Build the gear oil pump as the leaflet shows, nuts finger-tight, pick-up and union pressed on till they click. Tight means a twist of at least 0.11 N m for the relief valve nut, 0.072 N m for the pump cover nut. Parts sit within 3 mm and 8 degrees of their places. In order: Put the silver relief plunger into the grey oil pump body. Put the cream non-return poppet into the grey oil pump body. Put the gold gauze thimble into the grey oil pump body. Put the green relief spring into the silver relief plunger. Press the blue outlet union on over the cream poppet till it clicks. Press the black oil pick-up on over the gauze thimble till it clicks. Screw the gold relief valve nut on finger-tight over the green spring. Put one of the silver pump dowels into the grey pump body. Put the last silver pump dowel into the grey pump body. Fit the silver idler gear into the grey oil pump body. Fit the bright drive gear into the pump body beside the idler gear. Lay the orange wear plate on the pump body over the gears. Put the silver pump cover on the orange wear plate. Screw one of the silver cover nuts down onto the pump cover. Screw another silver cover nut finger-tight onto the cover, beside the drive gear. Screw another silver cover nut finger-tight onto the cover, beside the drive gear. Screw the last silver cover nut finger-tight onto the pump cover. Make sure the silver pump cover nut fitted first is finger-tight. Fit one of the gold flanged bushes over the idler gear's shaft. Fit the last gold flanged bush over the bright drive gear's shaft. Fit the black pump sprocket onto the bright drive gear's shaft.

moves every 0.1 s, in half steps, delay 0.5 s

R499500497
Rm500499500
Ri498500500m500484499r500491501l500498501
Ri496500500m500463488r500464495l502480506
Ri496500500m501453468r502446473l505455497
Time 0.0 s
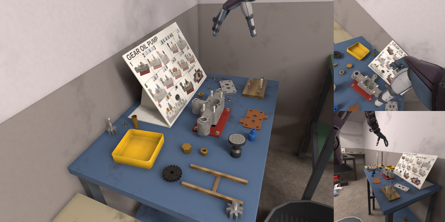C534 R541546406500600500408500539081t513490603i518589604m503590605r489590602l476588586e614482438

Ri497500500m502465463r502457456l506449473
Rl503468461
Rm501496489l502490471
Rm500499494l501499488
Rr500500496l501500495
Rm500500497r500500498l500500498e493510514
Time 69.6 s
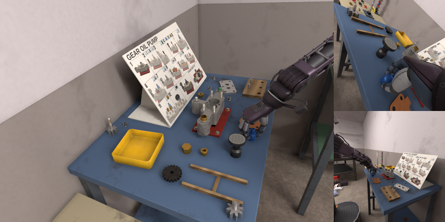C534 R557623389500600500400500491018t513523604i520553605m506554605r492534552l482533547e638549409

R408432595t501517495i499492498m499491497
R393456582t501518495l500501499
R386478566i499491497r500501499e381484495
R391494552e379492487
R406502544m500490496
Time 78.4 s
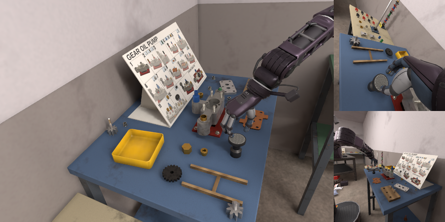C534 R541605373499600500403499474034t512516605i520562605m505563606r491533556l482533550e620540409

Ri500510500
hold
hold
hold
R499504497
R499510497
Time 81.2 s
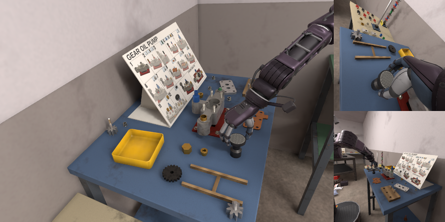C534 R541613373499600500403500474047t512508605i520567605m505567606r491533556l482533550e618544409

Rl501500498
Rt501524495i499487497m500487496r500500498l501500498
Rr500500498
Ri498487498r500500498l500500498
Rr500500498l500500498
R499496497
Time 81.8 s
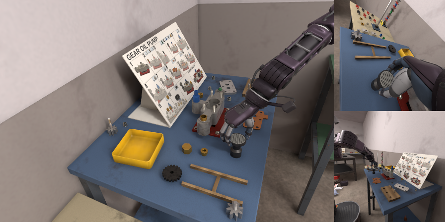C534 R541613373500600500403500474043t513510605i520565605m505566605r492533553l482533548e618544409

R499490497m500488497r500500498l500501498
R499472497
R501448498
R501426498r500501499l500501499
R499412497e518462498
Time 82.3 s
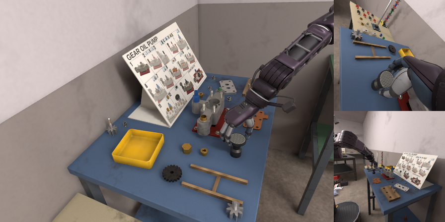C534 R541613373500600500403500474043t512510604i520565605m505565605r492533551l482533545e618544409

R487410506
R467412521
R433430554499498497500r500501499
R392458594
R392490598
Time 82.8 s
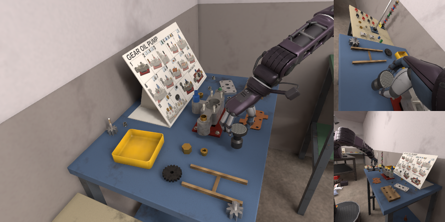C534 R541601373499600500403499475043t512510604i520565605m505565605r492534549l482534543e620540409

R429518568
R471524533
hold
R501502498
hold
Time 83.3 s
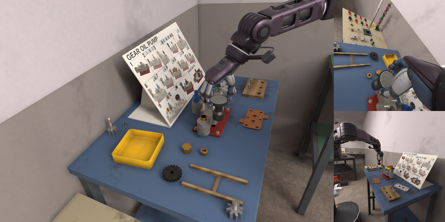C534 R525584387501600500404501473043t512510604i520565605m505565605r492535548l482535543e614532408

hold
R501500498
hold
R501502498
R501504498497500501500
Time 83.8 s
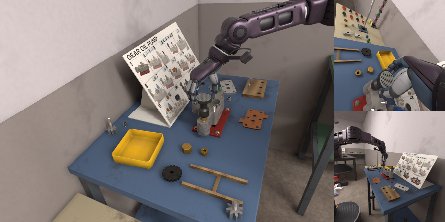C534 R519588394500600500404500474043t512510604i520565605m505565605r492535547l482535543e606535407

R500506500e500500500
R501508498
R499508497
R501510496
R499508497
R502508497
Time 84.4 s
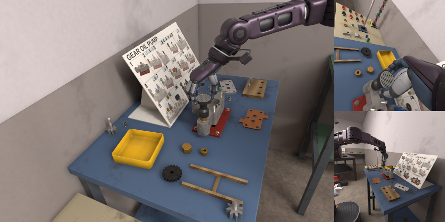C534 R519589394500600499404500474043t512510604i520565605m505565605r492535547l482535543e606535407

R501508498
R501510498
R499508497
R501508496
hold
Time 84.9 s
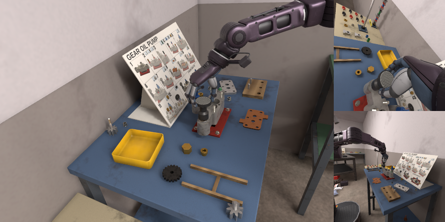C534 R519591394500600499404500474043t512510604i520565605m505565605r492535547l482535543e606536407

hold
hold
R501506498
R501508498
R501512498
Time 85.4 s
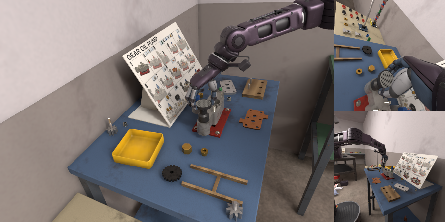C534 R519594394500600499404500474043t512510604i520565605m505565605r492535547l482535543e606537407

R500512500
R500512500
hold
hold
hold
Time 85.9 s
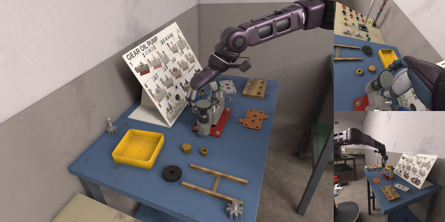C534 R519594394500600499404499474043t512510604i520565605m505565605r492535547l482535543e606537407

R500508500
R500506500
R500504500
R501502498
R501500498
hold
R500498500
R500494500
hold
R499492497
hold
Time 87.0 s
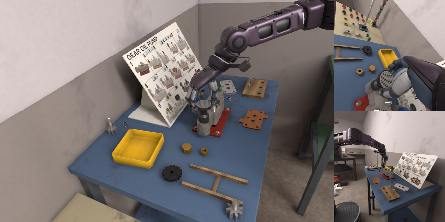C534 R519594394500600499404500474043t512509604i520565605m505565605r492535547l482535543e606537407

hold
R502498497
hold
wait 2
Rt502521497i499489498m500490498r500501500
Rt501509499i499496499m500496499
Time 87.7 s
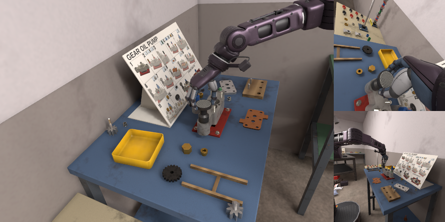C534 R519594394500600498404500474043t513509604i520565605m505565605r492535547l482535543e606537407

Rt500499500i500501500m500501500r500499500
Rt500497500i500503500m500503500r500499500
Rt500495500i500504500m500504500
Rt500492500i500510500m500510500r500500502l500500502
Rt500495500m500508500r500499503l500499503
Rt500498500i500505500l501498503
Rt500501500m500501500r500500505l500499504
Rr500500504
Rl500500503
Rr500500502
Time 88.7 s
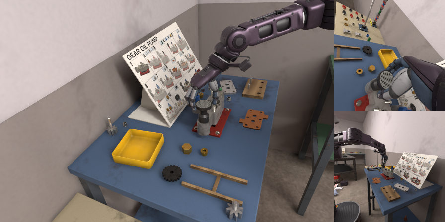C534 R519594394500600499404500474058t512502604i520573606m505573606r492534549l482534544e606537407

R499498497
R501484498
R501468498500502500500
R518462488501518498500
R535464475501536498500
R531478461501558498500
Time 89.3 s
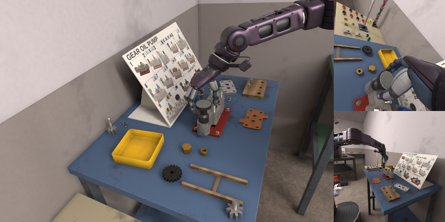C534 R519594394500600499404500474061t512502604i520576606m505576605r492534554l482533549e606537407

R508490455502572501500e495486497
R475498455502578501500e448496487
R433506460502578501500
R407518467502572501500
R411540472502558501500
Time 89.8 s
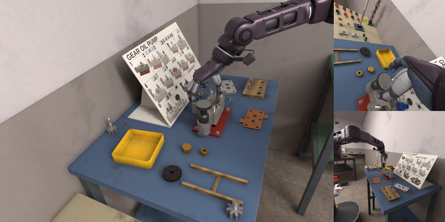C534 R523587391501600499401501490061t512502604i520576606m505576605r492534555l482533550e611532407

R434562480502542501500
R466578490500522500500
R491582496499508502500
R501580498499502502500
R501566498
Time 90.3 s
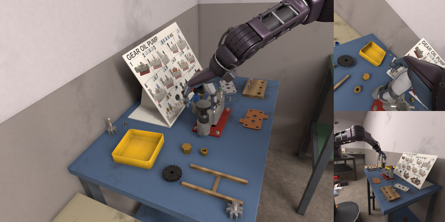C534 R513588383500600500411500546061t512502604i520576606m505576605r492534555l482533550e594530402

R499542497
R499522497
hold
hold
hold
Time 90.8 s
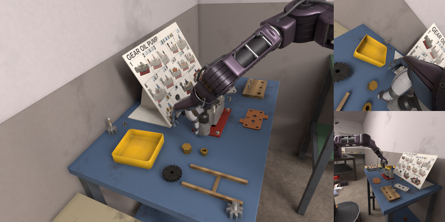C534 R504606380500600500422500563061t512503604i520576606m505576605r492534555l482533550e580541396

hold
hold
hold
R502498497
hold
hold
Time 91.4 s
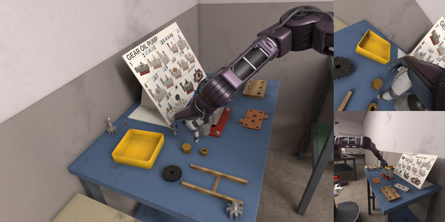C534 R504612380500600500422500563061t512503604i520576606m505576605r492534555l482533550e579544395

R501498498
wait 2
Rt500498500i498503500m500491498
Rt500493500i496508500m499477489
Rt500489499i494511499m500464470
Rt500490499i494509498m500472465
Rt500493499m501485473
hold
Ri500501500m501498494
Rm500500496
hold
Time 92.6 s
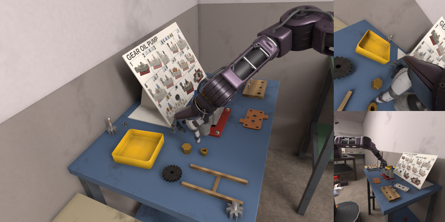C534 R504612380500600500422500563058t512494604i515586605m504544585r492534555l482533550e580544395

Rt500516501i500488501
Rm500500499
Rt500514501i499487501
Rt500511500i500488500
hold
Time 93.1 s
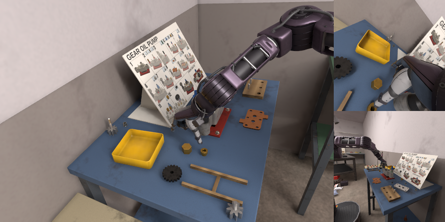C534 R504612380500600500422500563061t512489603i513589604m505536564r492534555l482533550e580544395

Rt500504500i500497500
Rt500504500i500495500
Rt501515498i501484498m500500498r500500498l500500499
Rt500503499i500494499m501500500r499500500l501500500
Rt500497500i500504500m500500501l500500501
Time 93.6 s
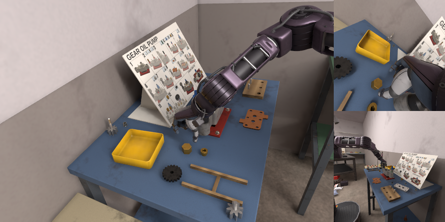C534 R504612380500600500422500563032t512509605i513570605m505537562r492534555l482533550e580544395

Rr500500501l500500501
hold
Rt500498500
hold
R501502496
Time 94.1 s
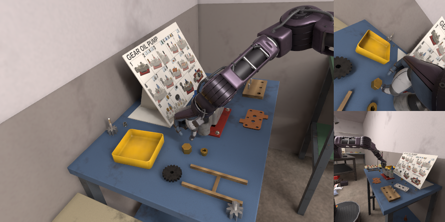C534 R504612380500600500422500563016t513519604i513559604m505536562r492534554l482533549e580544395

R501506496501494498500
R501514496
R501522498503496499500
R501530498
R501534496
R501534496
R502530497
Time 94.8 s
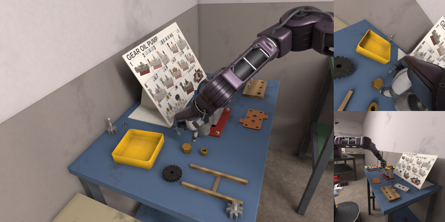C534 R504613380500600500421500562027t512512604i513566605m505536563r492534555l482533550e579545395

R501524498e499508497
R501514498
R499506497
R501502498500500500500
hold
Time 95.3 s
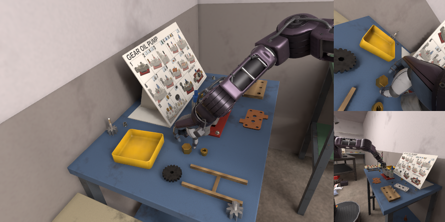C534 R504620380501600501420500560027t512512604i513566605m505536563r492534555l482533550e578549395

hold
hold
Rt500506500i500495500
hold
Ri500495500
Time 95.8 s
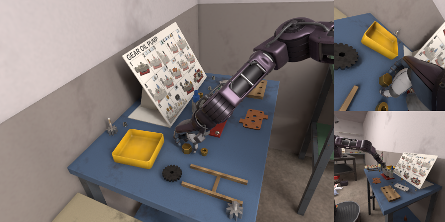C534 R504624380500600501420500560027t512512604i513566605m505536563r492534555l482533550e578551394

Rt500504500i500495500
Rt500504500
Rt500504500i499496500
Rt500504500i499496500
Rt500499500i500495500
Rt500502499i500497499
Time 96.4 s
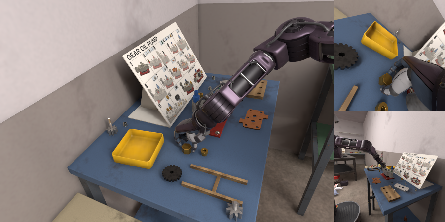C534 R504624380500600501420500560019t512517604i513562605m505536563r492534555l482533550e578551394

Rt500507498i501493498m500500498r500500499l500500499
Rt501513497i501491497m500500497r500500497l501500498
Rt501513497i502490497
Ri502490497m500500497l501500498
Rm500500497r500500498l500500498
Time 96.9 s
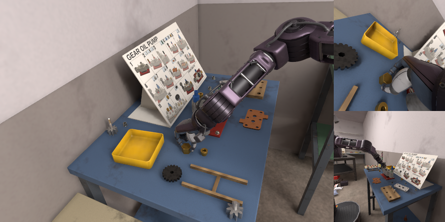C534 R504624380500600501420500560014t512520605i512558606m505536563r492534555l482533550e578551394

R502492497r500500498
R502482497m500500497r500500498l500500498
R501458498
R499434497m500500498r500500498l500501498
R499414497m500500498r500500498
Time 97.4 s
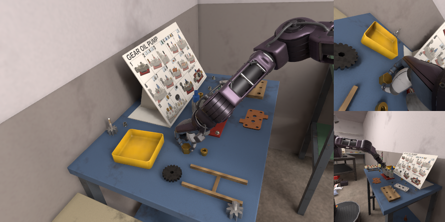C534 R504624380500600501420500560012t512522604i513556605m505537559r492534553l483533548e578551394

R501404498e512446508
R501402498e514444507
R503402502500498500500t502512497m500501499r500501499l500501499e517446507
R514402519500490500500e539448517
R527402542500480500500
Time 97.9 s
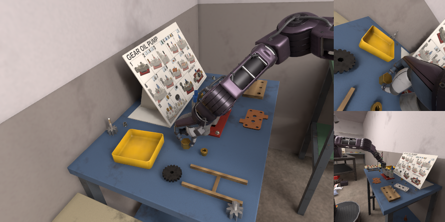C534 R504616380500600501420500560012t512522604i513557605m505537555r492534550l482533545e579547395

R546408571498468499500
R559418592498458499500m500500499r499501499l500500499
R566444606500450500500
R568476607500448500500
R569514610500448500500e581532523
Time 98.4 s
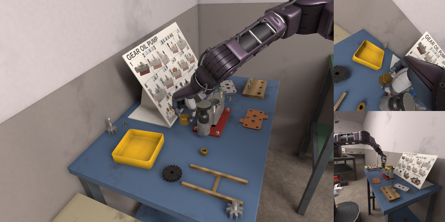C534 R506590383500600501418499557013t513522604i513557605m505538553r492534548l482535544e588531399

R569548610500450500500e564542516
R567570609500450500500e544546510
R566580606500450500500
R559580592502456501500
R548570573502464501500
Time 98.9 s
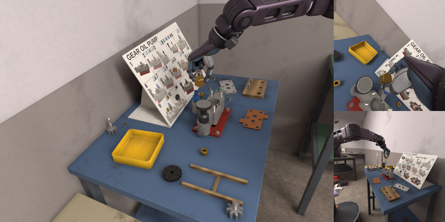C534 R519576405500600500403500526013t513522604i513557605m505538552r491535547l482535543e609532407

R529548543503478499500
R514526519503488499500
hold
hold
hold
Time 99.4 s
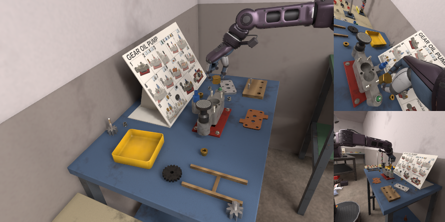C534 R536593432500600499401500485013t513522604i513557605m505538552r491535547l482535543e618543409

R501500498
R502502501
R502506501503500499500
R501506498
R502508497
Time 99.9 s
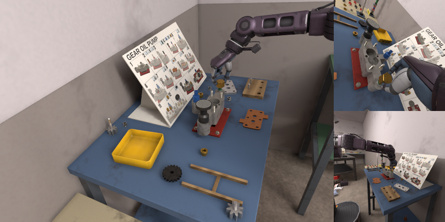C534 R540600438500600500403500474013t513522604i513557605m505538552r491535547l482535543e616547409

R502508497
R501508498
R499508497
R499510497
R499510497
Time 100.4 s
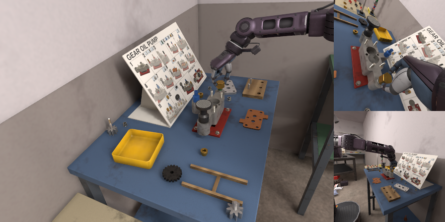C534 R540601439500600501403500474013t513522604i513557605m505538552r491535547l482535543e615547409

R501506498
R501498498
hold
Rt500510497i501488497r500501500
hold
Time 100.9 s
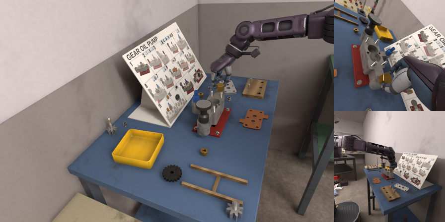C534 R540604439500600501403500474012t514522604i513557605m505538552r491535547l482535543e615549409

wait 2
R501498498500526500500
R501498498500552500500
R504498498500566500500
R504498498500566500500
R502500497500566500500
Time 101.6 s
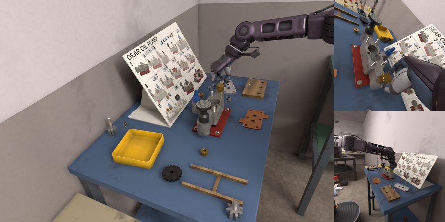C534 R540604439500600501403500474012t513522604i513557605m505538552r491536547l482535543e615549409

R501498498500562500500
R501498498502542501500
hold
R501498498500504500500
hold
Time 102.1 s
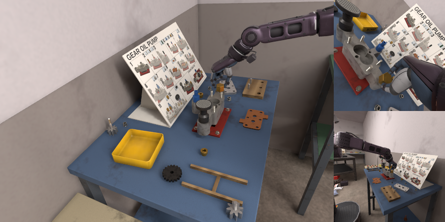C534 R540604439501600501402501519012t513522604i513557605m505538552r491536547l482535543e622546410

hold
R501498498499500502500t500506499i501494499
R499500494497502501500t500501500i500500501
R487500472t500499500i500501500e494494498
R480500453e491494499
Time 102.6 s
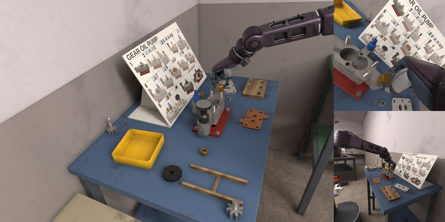C534 R540604439501600501409500542013t513522604i513557605m505538552r491536547l482535543e624544410

R505498474e513494499
R537500517m500499502r500500501l500500501
R537498556499500502500t500499500i500501500m500499506r500500503l501499504
R515502568m500499506r500499503
R481502533i499493499r500500503
